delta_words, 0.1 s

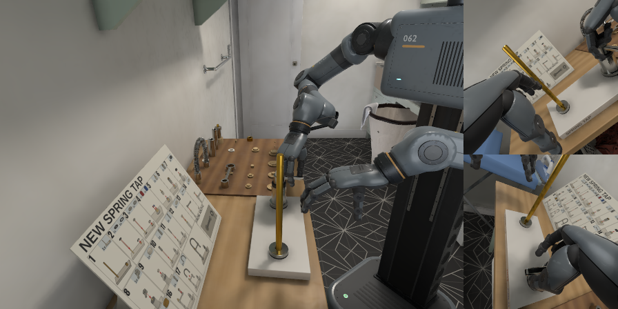R 166 434 737, 6 100 -5, -70 0 -71, 23, tips 17 19 124, 26 73 125, 6 43 75, -13 40 66. L 201 385 513, -26 97 6, 94 26 -22, 96, tips 17 13 122, 29 -106 123, 6 -107 125, -18 -107 121. Base. Camera 570, -3 42 91, 100 6 0

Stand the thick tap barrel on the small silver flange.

R right 0 tipaway 0 close 1t500500500i500500500m500500500r500500500 L right 0 B500500500
